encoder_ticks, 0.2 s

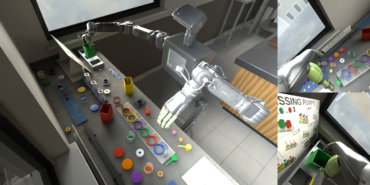R joints 86 74 -76 63 50 -83 65, 459 -702 177, -2 0 -100, 21 -98 0, 53, tips 15 13 124, 23 80 125, 6 80 125, -10 42 56, -22 42 51. L joints 120 73 -81 114 89 -92 40, 422 326 349, 0 0 -100, -100 1 0, 96, tips 15 12 123, 21 -106 124, 4 -106 125, -13 -107 122, -28 -104 102. Torso joints 458. Base. Camera 774 619 962, -37 -58 -73, -85 53 1
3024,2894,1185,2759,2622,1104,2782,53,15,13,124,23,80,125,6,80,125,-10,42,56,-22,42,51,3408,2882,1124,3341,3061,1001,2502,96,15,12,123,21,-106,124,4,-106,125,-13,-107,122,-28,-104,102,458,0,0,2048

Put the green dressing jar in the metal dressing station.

3040,2861,1154,2642,2615,1138,2779,38,16,34,121,23,69,124,6,70,123,-11,42,56,-21,41,52,3411,2881,1125,3338,3062,998,2501,96,15,12,123,21,-106,124,4,-106,125,-13,-107,122,-28,-104,102,456,0,0,2048
